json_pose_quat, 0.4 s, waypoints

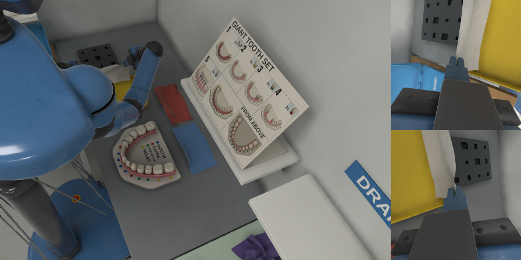R 570 176 158, -9 68 -72, 36 70 62, 3. L 382 271 159, 58 36 -73, -35 -70 -62, 2. Base. Camera -205 -684 1252, 51 28 -81, 61 -79 10
{"right": {"position": [0.570, 0.176, 0.158], "rotation": [0.111, -0.152, -0.916, -0.355], "gripper": 0.003}, "left": {"position": [0.382, 0.271, 0.159], "rotation": [0.275, -0.890, 0.270, -0.243], "gripper": 0.002}, "base": [0.000, 0.000, 0.000]}

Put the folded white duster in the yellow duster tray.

{"right": {"position": [0.574, 0.182, 0.132], "rotation": [0.104, -0.147, -0.913, -0.367], "gripper": 0.005}, "left": {"position": [0.385, 0.276, 0.133], "rotation": [0.288, -0.885, 0.272, -0.246], "gripper": 0.004}}
